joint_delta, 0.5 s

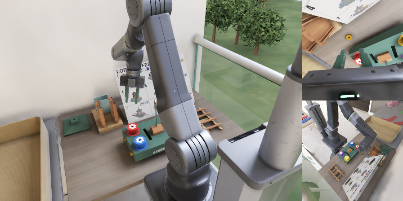R joints -6 35 86 15 69 28, 506 36 174, -18 23 -96, -50 -86 -11, 36. Torso joints 470. Base. Camera -294 258 738, 76 -31 -57, -41 -91 -6

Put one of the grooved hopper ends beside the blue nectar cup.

R378550402363457413500 B500500500
